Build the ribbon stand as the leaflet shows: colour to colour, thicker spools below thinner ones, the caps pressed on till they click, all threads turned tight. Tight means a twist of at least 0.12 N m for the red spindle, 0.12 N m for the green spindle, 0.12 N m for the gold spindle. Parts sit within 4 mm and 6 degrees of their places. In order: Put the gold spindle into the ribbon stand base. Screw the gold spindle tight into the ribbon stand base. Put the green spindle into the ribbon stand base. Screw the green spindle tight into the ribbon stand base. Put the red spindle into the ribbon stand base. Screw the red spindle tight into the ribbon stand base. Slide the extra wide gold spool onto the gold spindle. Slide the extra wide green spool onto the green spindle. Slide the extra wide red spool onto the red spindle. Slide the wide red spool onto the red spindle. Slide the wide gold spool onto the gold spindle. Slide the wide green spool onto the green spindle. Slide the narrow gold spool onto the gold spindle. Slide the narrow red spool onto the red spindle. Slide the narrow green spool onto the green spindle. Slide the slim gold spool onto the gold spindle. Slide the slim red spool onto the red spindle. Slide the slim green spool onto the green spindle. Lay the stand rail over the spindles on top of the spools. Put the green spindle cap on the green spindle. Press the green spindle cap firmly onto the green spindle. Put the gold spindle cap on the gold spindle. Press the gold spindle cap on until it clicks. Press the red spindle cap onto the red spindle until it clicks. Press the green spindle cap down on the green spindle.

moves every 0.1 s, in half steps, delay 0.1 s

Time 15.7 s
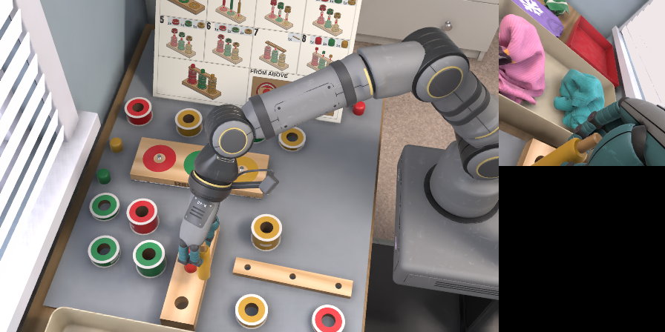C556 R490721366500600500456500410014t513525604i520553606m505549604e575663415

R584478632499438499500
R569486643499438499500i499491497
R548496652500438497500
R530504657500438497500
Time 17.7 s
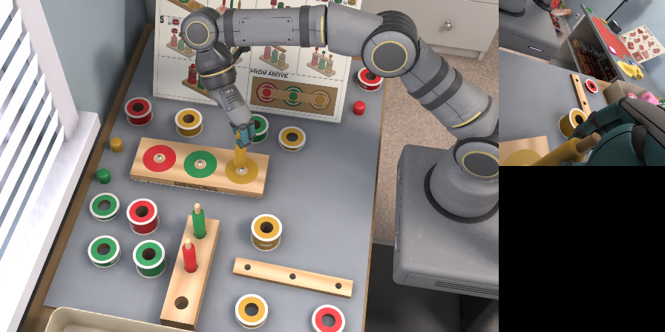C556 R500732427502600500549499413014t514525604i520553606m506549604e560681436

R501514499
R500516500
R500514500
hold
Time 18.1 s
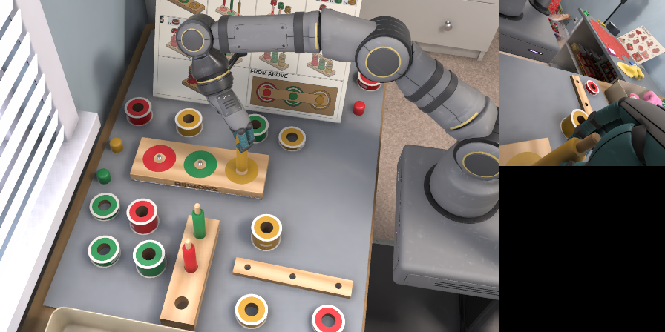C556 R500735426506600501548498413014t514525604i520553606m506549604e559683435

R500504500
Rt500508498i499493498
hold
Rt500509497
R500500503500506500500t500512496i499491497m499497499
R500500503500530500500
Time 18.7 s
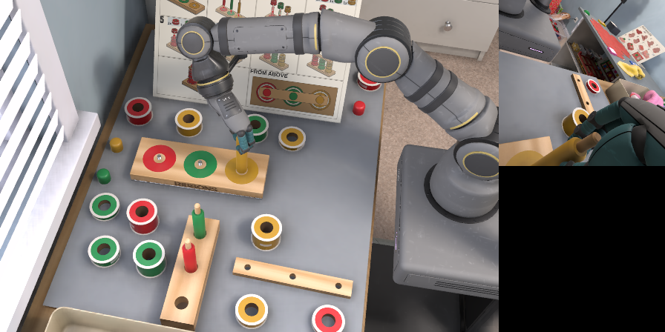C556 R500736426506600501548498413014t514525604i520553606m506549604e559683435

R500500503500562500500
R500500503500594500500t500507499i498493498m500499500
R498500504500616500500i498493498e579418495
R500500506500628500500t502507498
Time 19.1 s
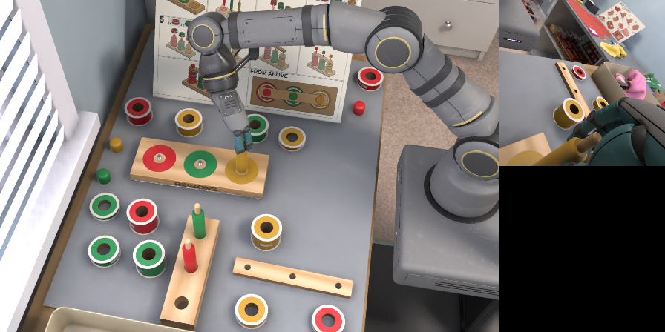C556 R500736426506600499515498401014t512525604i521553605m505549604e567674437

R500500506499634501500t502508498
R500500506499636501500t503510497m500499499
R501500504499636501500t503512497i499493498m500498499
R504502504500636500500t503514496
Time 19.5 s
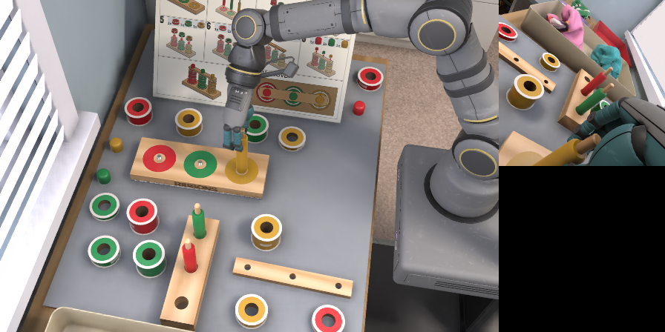C556 R500736427504600495450498413014t512524604i520552605m505548604e579663433

R504502504500632500500
R504502502501616501500
R503502500501598501500t504513497
R503502500501584501500
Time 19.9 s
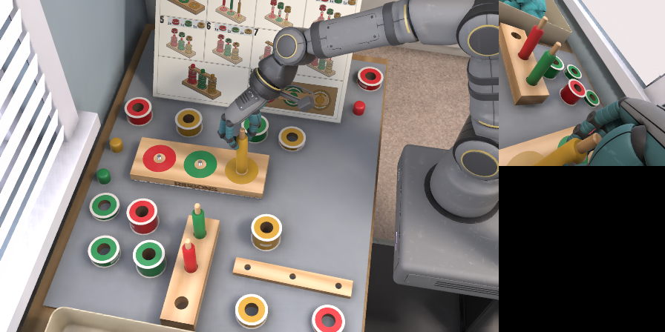C556 R501736428499600494402498478013t511525604i521552606m505549604e595655421

R501500499500576500500t504512497i498492497m500497499
R500500497500570500500
R500502497500568500500
R497502497503566500500
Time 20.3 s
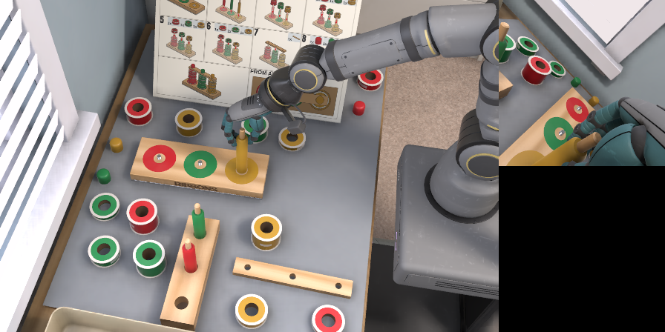C556 R501736428497600494403498522013t512526604i521553605m505549604e598654417

R499502496501574499500
R497500497503590500500
R497500497503608500500
R497500497506622500500
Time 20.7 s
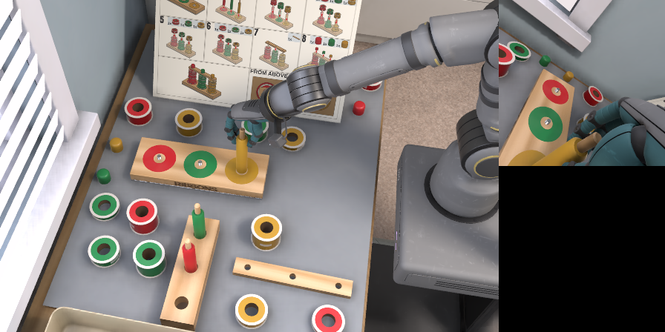C556 R502736428495600495422500563013t512526604i521553605m505549604e595655415

R497500497504630499500
R497500497504634499500t505511497i498491497m500496498
R496500496504634499500
R496500496504634499500
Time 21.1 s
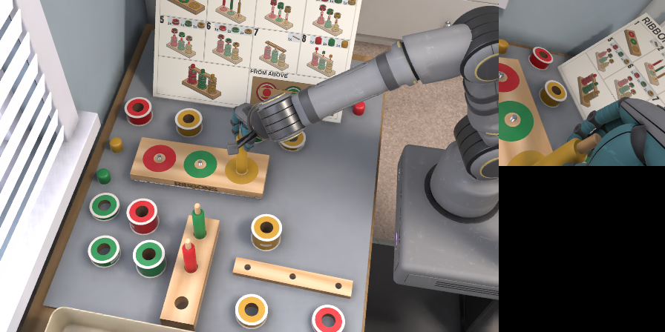C556 R502736427494600500484499599013t511525604i520552605m505549604e581660411

R496500496501634499500
R494500497501636499500
R494500497501632499500
R493500498500620497500
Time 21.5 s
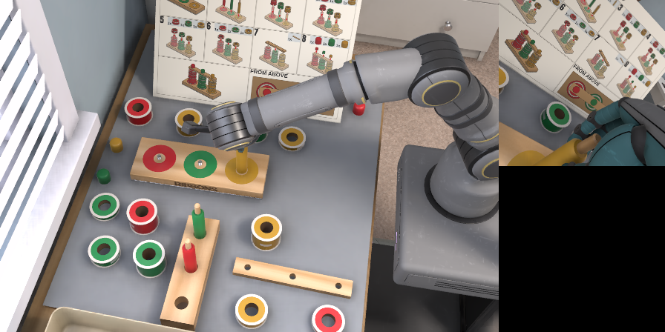C556 R502736426496600504558499581013t512525604i520552605m505549604e564672408

R493500498500598497500
R494500500500562497500
hold
hold
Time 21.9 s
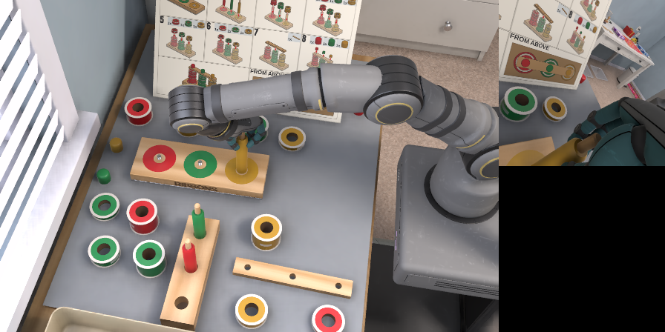C556 R502736426499600506591498542013t512526604i520553605m505549604e556681410

hold
hold
R495498507494498500500t503507498i499493498m500497499
R495498510489498500500t501502500i500498500m500499500
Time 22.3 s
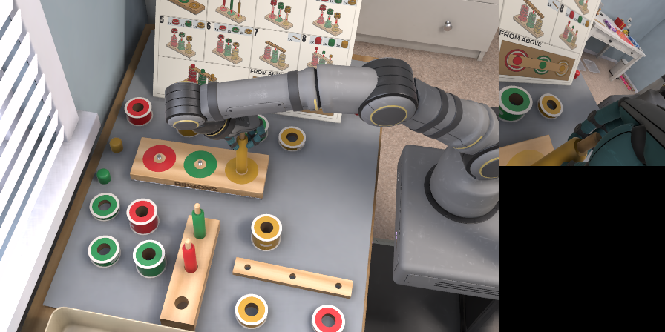C556 R502736426500600505592498540013t513526604i520553605m505549604e556681411

Rt500499500i500501500m500501500
R495498510493494498500t500498500i500501500m500501500
R497500508499468499500t501498500i500502500m500502500
R497500506499434499500t501497500i500502500m500502500
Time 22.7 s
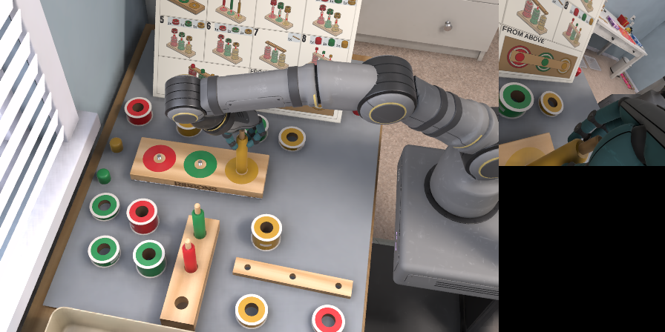C556 R501736426499600500591500540017t512524604i521555606m505552605e556681412

R498500504500400500500t501494500i500506500m500507500
R499498501500376500500t500495500i499505500m501508500
R500498500501364499500m501508500
R501496499501358499500m501503500
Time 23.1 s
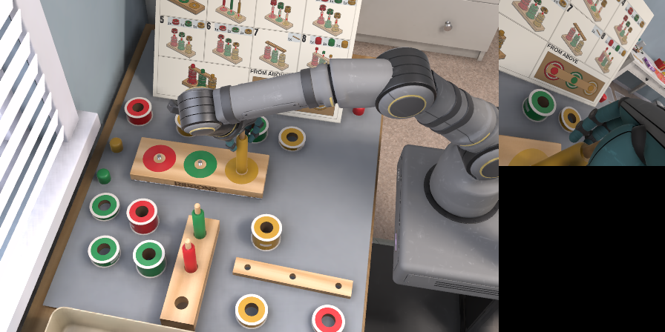C556 R501736427499600499556501583029t513519604i520560606m505559605e567670409

R501498499501356499500
R501498501500358500500
R501500501500358500500
R501500499500360500500
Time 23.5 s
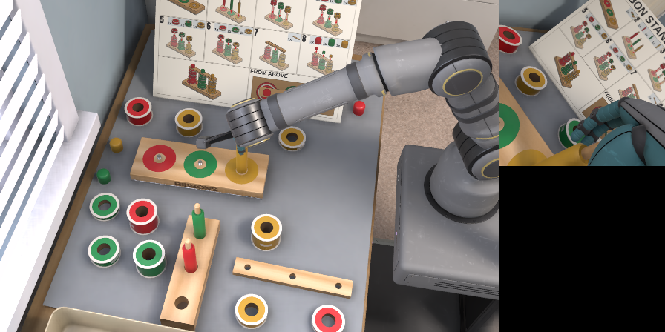C556 R501736427500600500488500599031t513518604i520561606m506561605e579661410

R501498499500368500500
R501498499499376501500
R501498501499390501500
R498498504499404501500
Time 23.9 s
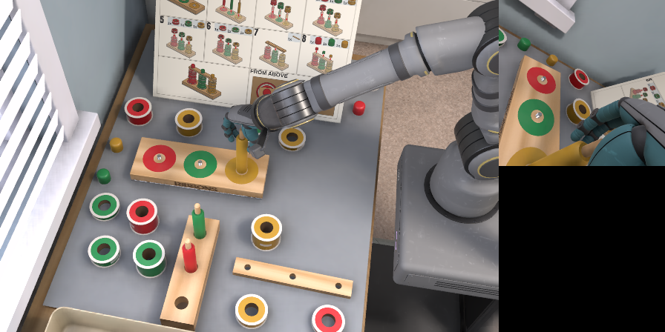C556 R501736426502600500417502556031t513518604i520561606m506561605e595655415

R496498504499416501500
R496498504499422501500
R496498504499420501500
R497498503499414501500
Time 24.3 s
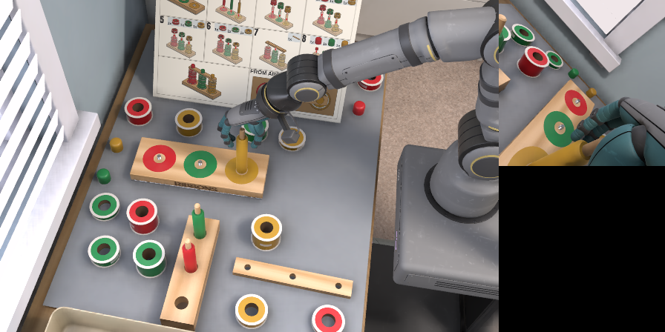C556 R502736427502600500401502510031t513518604i520561606m506561605e596654418

R496498501497408503500
R497498500497396503500
R496498498497380503500
R497498500497366503500e428538569
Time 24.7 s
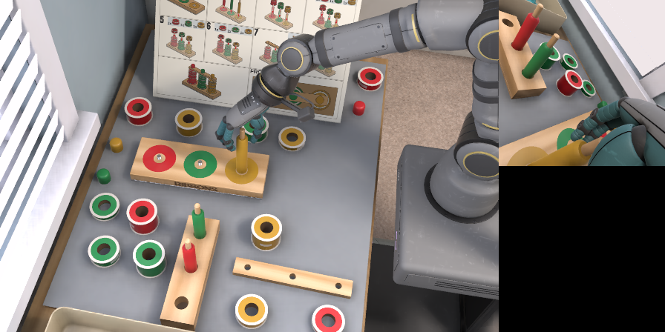C556 R501736427502600501406502466031t513518604i520561606m506561605e593656422

R499498501497360500500
R500498503497358500500
R500500503499358499500
R501502504499358499500
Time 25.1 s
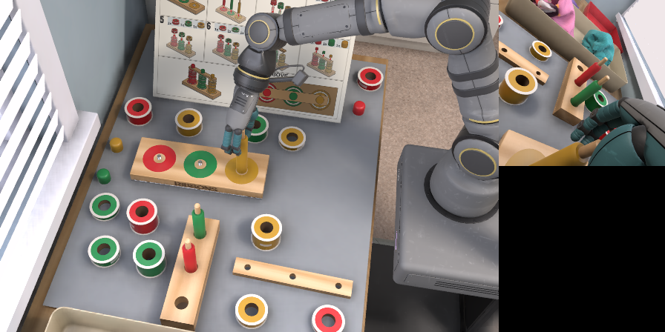C556 R501736427500600500466501406031t513518604i520561606m506561605e576666434

R501502504499358499500
R501502504499368499500
R500502503500382497500
R501502501501416499500
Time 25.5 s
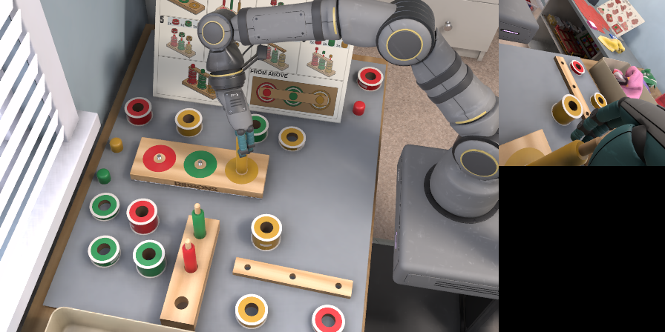C556 R501736427500600500543500410031t513518604i520561606m506561605e562680436

R500500500501452499500
hold
hold
R501500501
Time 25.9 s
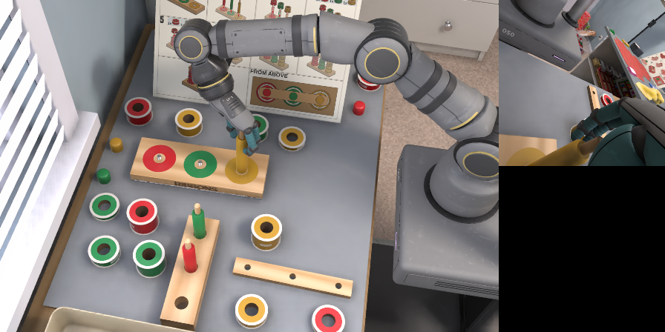C556 R501736427500600500567500426031t513518604i520561606m506561605e558684435

hold
Rt500504500i500494499m500497500
Rt500506500m500491500
R500502500i500494500m500490500
R501500499t500505500i500496500m500495500
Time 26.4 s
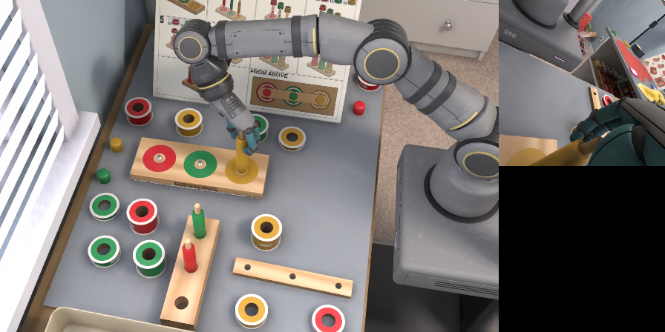C556 R501736427500600500567500426025t513520604i520557605m506558605e558684435

Rt500504500i500496500m499500500
Rt500499500i500498500m500499500
Rt500504499m500496499
Rt501510497i499496498m500494498
R501500501501510501500t501510497
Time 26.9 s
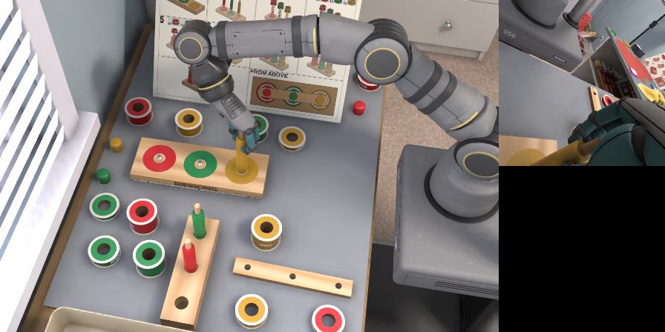C556 R501736427501600500567500426017t513524604i520554605m506553605e558683435

R501500501501538501500t501510497i499495498m499495498
R501498501501570501500
R500498500500602500500
R500498500499622501500t501511497i500494499m500494498
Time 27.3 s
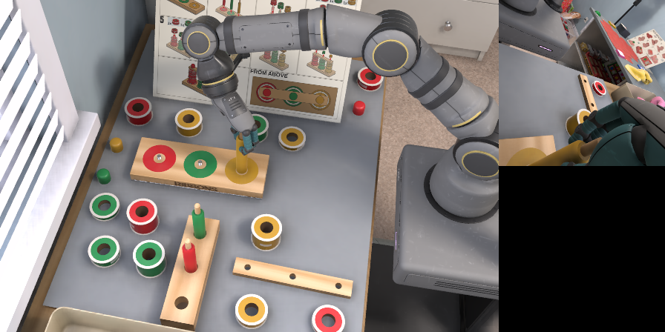C556 R501736427500600501541501409016t513525604i520553605m505552605e564677437

R500498500499634501500t502512497
R501498501499638501500t502513496i499494499m500494498
R501498501499638501500t502514496
R501498501499638501500
